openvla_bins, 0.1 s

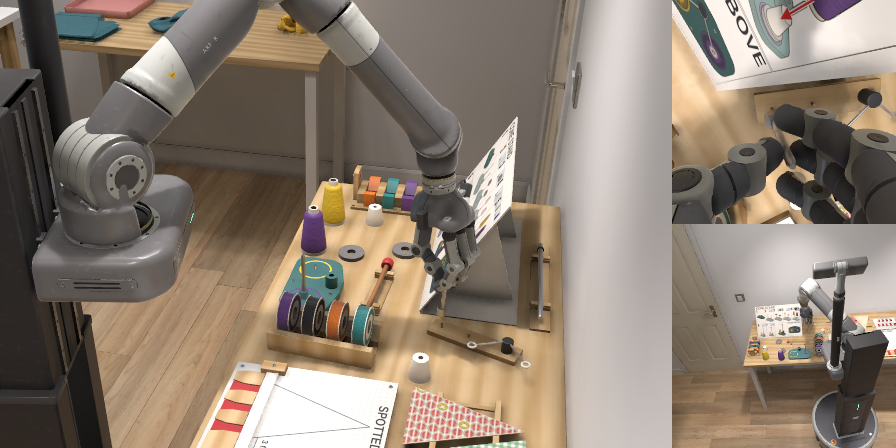R 203 95 1574, 11 90 42, 76 19 -63, 3, tips 0 -12 175, 30 1 176, 0 14 179, -30 5 176. Base. Camera 1010, 1 -86 -51

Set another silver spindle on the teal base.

128 128 128 128 128 128 0 128 128 128 128 128 128 128 128 128 128 128 128 128 128 128
